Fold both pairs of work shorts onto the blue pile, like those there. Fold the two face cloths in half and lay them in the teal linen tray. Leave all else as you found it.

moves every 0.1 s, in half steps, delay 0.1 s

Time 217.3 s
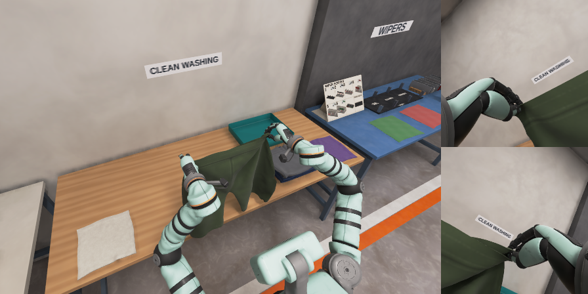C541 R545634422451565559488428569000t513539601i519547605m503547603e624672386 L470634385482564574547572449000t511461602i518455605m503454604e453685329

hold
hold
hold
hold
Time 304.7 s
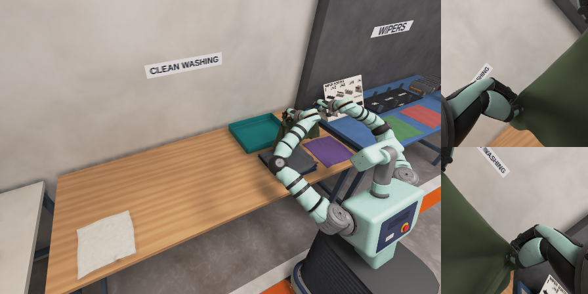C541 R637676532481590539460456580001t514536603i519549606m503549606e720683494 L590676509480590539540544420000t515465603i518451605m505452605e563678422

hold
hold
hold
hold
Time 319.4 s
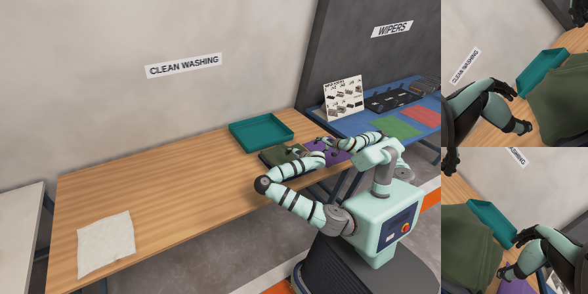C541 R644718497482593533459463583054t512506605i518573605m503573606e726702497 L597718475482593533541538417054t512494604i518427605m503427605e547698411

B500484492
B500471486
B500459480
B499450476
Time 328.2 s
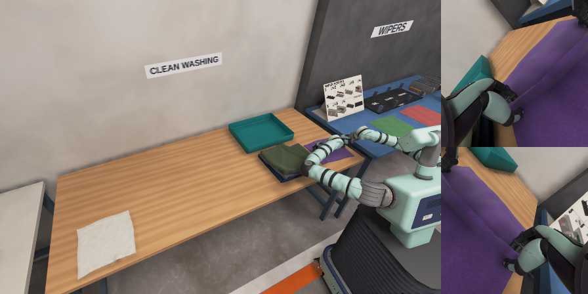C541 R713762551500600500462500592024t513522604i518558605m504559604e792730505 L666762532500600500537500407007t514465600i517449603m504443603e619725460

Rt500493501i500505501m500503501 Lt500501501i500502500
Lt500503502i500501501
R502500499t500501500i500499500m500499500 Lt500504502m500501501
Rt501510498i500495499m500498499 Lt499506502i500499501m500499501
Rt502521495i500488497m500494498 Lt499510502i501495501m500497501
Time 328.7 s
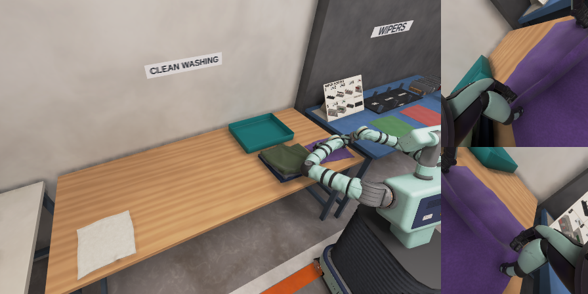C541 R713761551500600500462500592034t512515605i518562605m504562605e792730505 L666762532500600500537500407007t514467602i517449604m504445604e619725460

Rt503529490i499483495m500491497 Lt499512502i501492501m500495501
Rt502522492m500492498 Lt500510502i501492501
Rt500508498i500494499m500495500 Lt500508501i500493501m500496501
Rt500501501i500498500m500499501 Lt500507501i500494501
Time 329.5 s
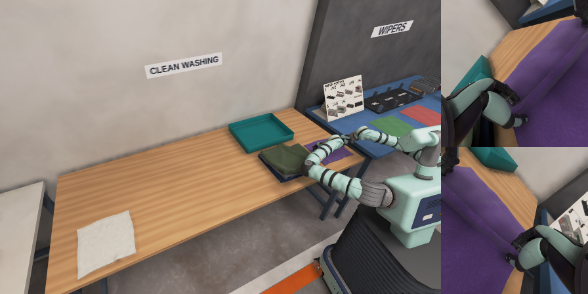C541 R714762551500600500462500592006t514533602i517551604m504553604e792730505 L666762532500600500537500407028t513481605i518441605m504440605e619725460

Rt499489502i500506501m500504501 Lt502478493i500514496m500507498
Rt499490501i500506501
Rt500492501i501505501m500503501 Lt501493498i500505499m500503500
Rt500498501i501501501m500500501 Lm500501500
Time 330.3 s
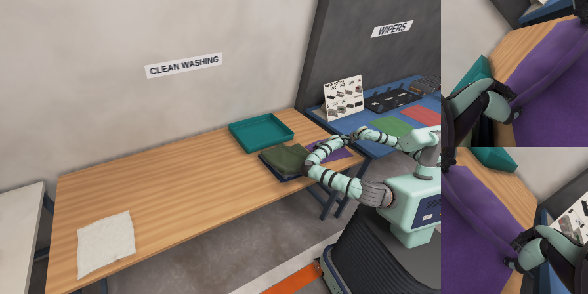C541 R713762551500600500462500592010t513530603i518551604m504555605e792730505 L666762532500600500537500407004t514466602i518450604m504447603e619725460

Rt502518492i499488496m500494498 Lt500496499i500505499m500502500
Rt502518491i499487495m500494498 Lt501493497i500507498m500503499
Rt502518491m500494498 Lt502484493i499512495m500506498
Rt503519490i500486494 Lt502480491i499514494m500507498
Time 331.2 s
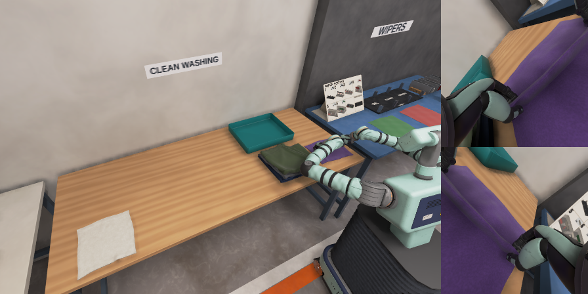C541 R713762551500600500462500592001t512535602i515549604m503549603e792730505 L666762532500600500537500407001t513465602i517451604m503451604e619725460

Rt504521490 Lt503478489
Rm500494498
Ri499484493
Rt502522489i498483493m501493498 Li500518492
Rm501493497 Lm501507497
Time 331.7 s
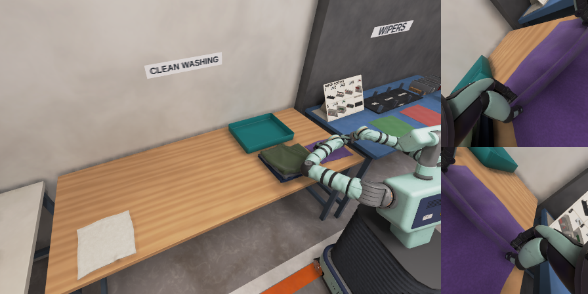C541 R714762551500600500462500592001t515535602i519549604m503549604e793730505 L666762532500600500537500407000t513464602i517451605m503452604e619725460

hold
Rt502523488i498482492m500493497
hold
R502486499 L499488498
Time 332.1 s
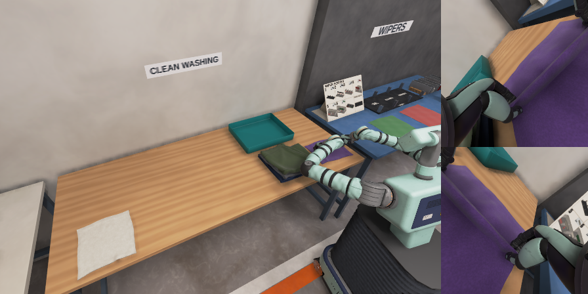C541 R713762551500600500462500592001t513535602i515549605m504548604e792730505 L666762532500600500537500407000t512464602i514451604m503452604e619725460

R502464499t504523488 L499466498
R502448499 L500448497
R500442497 L502442496
R500444497 L500444497
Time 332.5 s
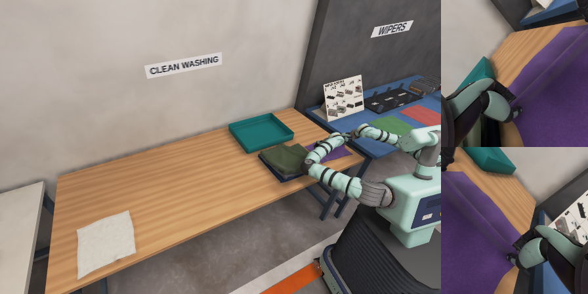C541 R713756551500600500462500592001t512535602i514549605m503548604e792726506 L666756533500600500537500407000t512464602i514451604m503452604e619722461

R500446497 L502444499
R502446499 L502444499
R502444499 L500444497
R502444499 L500446497
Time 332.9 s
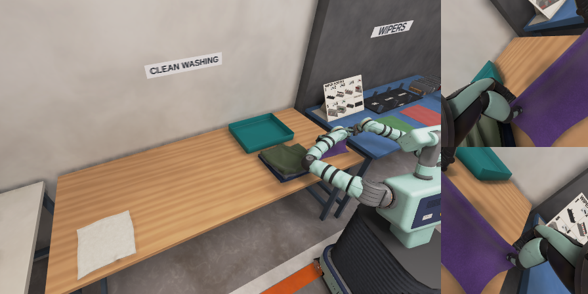C541 R713742551500600500462500592001t512535602i514549605m503548604e791718508 L666743533500600500537500407000t512464602i514451604m503452604e619713462

R502444499501502502500 L499446498
R500444500 L500444503503500500500
R501446502504502502500 L501444504506502501500
R501446504510502502500 L501444507510502502500
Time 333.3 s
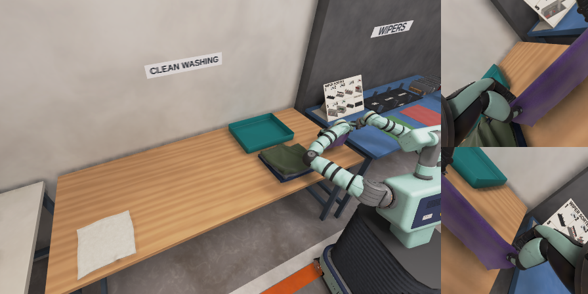C541 R713732552500600501463499593001t512535602i514549605m503548604e790713509 L666732533500600501537501407000t512464602i514451604m503452604e619707463

R501444507514504504500 L499444514512502505500
R502444512515506506500 L498444520515504506500
R501444514518506506500 L499446524518506506500
R503444516521506506500 L499444527521508506500
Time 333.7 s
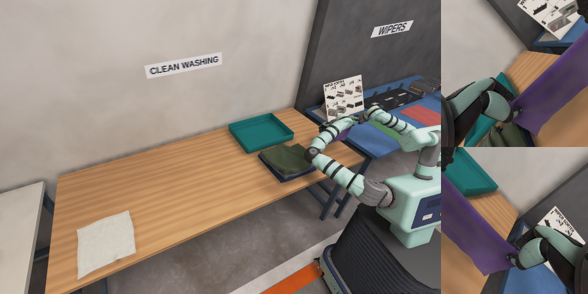C541 R713720554497599510466490593001t512535602i514549605m503548604e790707509 L665720537497599510535510407000t512464602i514451604m503452604e621703464

R503444516522506505500 L498446525522508508500
R503444516522508505500 L498446525524506507500
R501444517522508508500 L499444527524506507500t504478489
R501446517522506508500 L499444527522506508500
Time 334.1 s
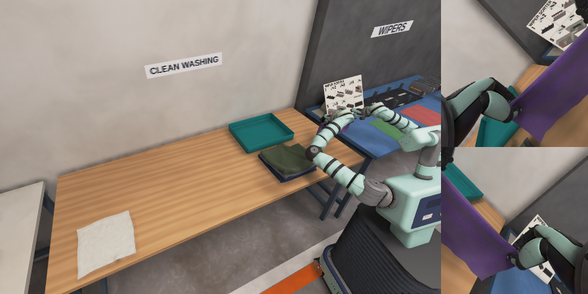C541 R713708559493596525471474592001t512536602i514550605m503548604e789703509 L664709544493596525529527408000t512464602i514451605m503452604e622701465

R503446516522506508500 L497446528522506508500
R502458512518506506500 L499458521517506504500
R501480504 L501480507510504502500
hold
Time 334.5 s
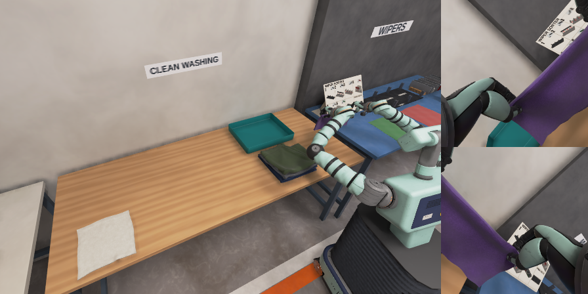C541 R714697563489591540477459588001t512536602i514550605m503548604e788701509 L664698551490591539523541412000t512463602i514450605m503451604e624699466

L500496497
L500496497
hold
hold
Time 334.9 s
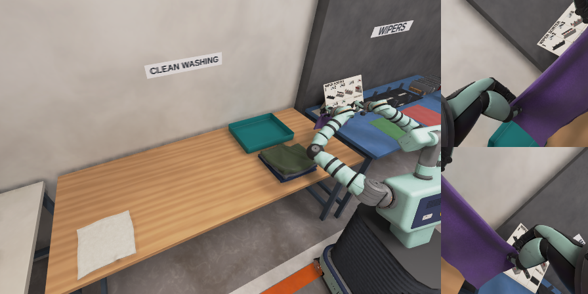C541 R713697564489591541478458588001t512536602i514550605m503548604e788701509 L664697551489591541522542412000t512463602i514450605m503451604e624699466

R502496496 L501498494
hold
R502496496
L500496497
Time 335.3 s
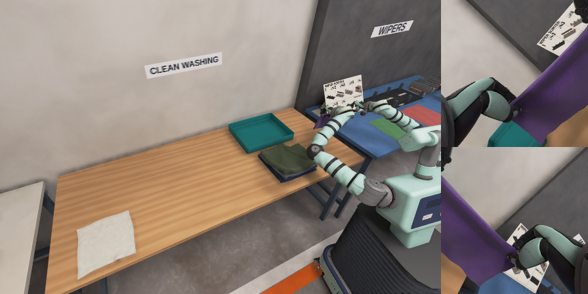C541 R714697563489591541478458588001t512536602i514550605m503548604e789701509 L664697551489590541522543412000t512463602i514450605m503451604e624699466

hold
hold
hold
hold
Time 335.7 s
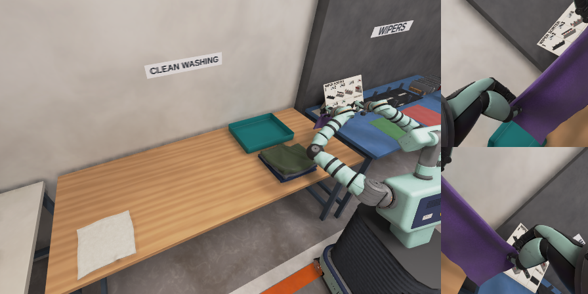C541 R714697563489591541478458588001t512536602i514550605m503548604e789701509 L664697551489591541522543412000t512463602i514450605m503451604e624699466

hold
hold
hold
hold
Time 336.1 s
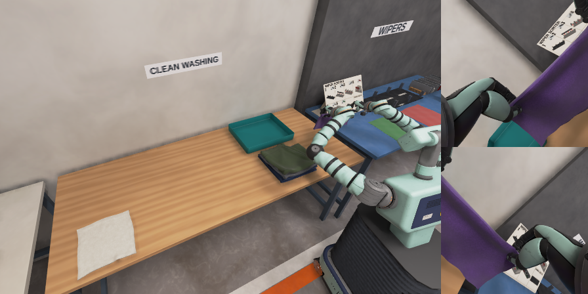C541 R714697563489591541478458588001t512536602i514550605m503548604e789701509 L664697551489591541522543412000t512463602i514450605m503451604e624699466

hold
hold
B503504501
B508513504
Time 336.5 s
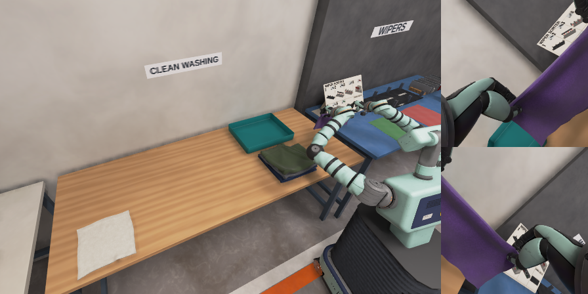C541 R714697563489591541478458588001t512536602i514550605m503548604e788701509 L664697551489591541522543412000t512463602i514450605m503451604e623699466

B513523508
B518532512
B523540515
R496496498502500499500 B528546516
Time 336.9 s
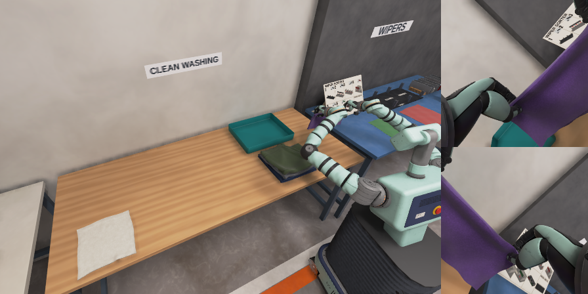C541 R700697566488591540476458587001t512536602i514550605m503548604e775701513 L650697552488590541524543413000t512463602i514450605m503451604e611699466

R500496497 B530551518
B531554520
Li502519492 B532556520
B532555520
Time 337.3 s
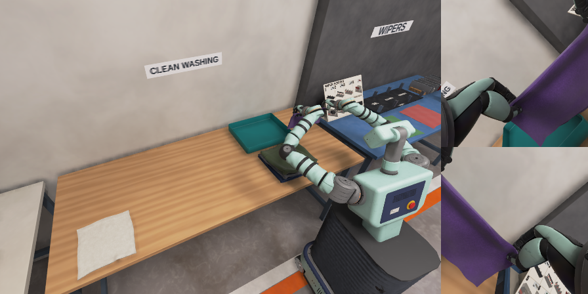C541 R660697571486591540470458585001t512536602i514550605m503548604e735701524 L612697554486591540530542414000t512463602i515450605m503451604e574699466

Lm501508496 B531553519
B528549517
Lt501478488i492515493 B525542515
B521535513
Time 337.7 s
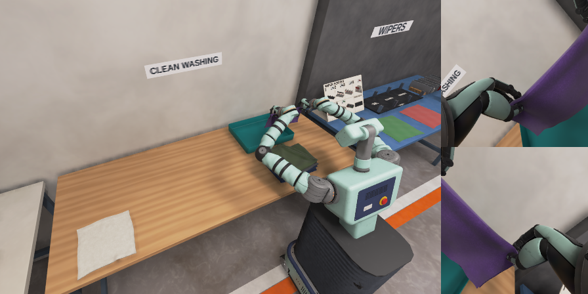C541 R627697574484591539466458584001t512536602i514550605m503548604e710701530 L580698554484591539534542416000t516463602i525454604m504452604e552699465

B515526510
Lm500508497 B510517506
hold
hold
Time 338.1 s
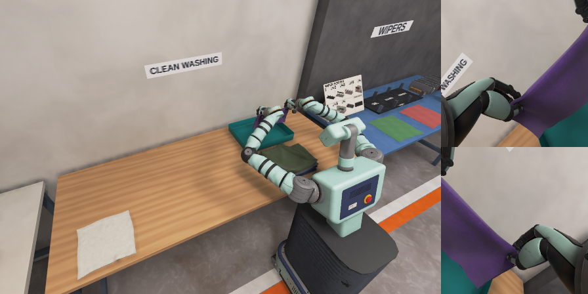C541 R608697574483591539463458583001t512536602i514550605m503548604e692701533 L561698553483591539537542417000t515463602i524453605m504452604e536699463

hold
Li493516492
hold
Li494517492
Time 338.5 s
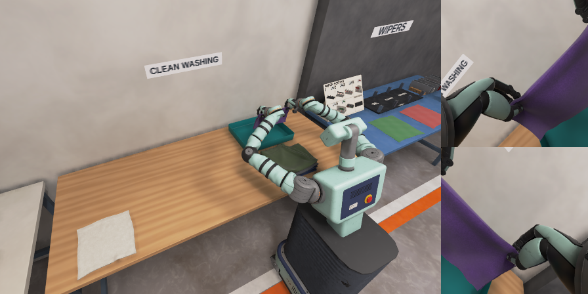C541 R609697574483590539463457583000t512536602i514550605m503548604e692701533 L562697553482590539536543417000t515463602i522453605m504453604e536699463

Li497518492
hold
hold
Li499519491
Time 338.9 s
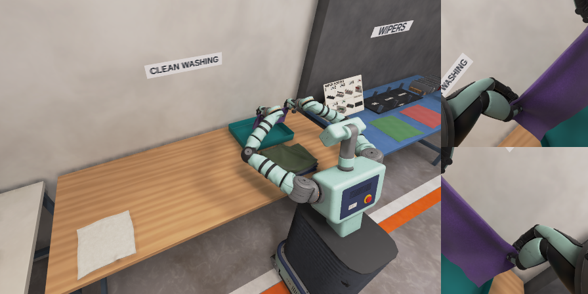C541 R608697574483591539463458583000t512536602i514550605m503548604e692701533 L562697553483591539536543417000t513462602i517451605m503453604e536699463

hold
hold
Lt502478488m500508496
hold
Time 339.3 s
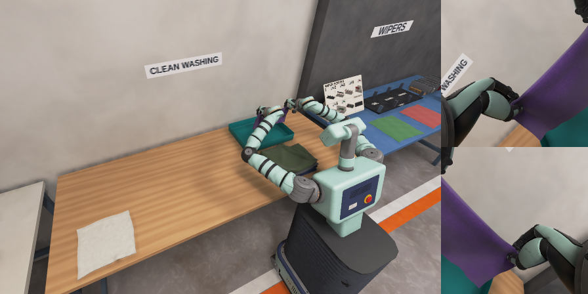C541 R609697574483591539463458583001t512536602i514550605m503548604e692701533 L562697553483591539536543417000t515463602i520452605m504453604e536699463

hold
hold
hold
hold
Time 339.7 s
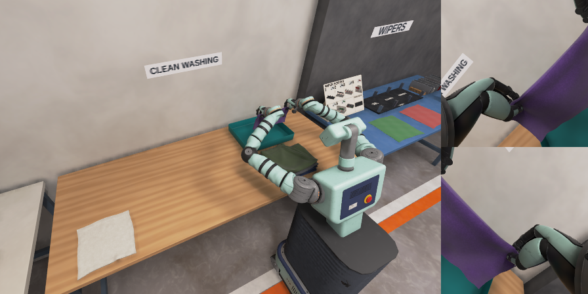C541 R609697574483591539463458583001t512536602i514550605m503548604e692701533 L562697553483590539536543417000t515463602i520452605m503453604e536699463

hold
hold
hold
hold
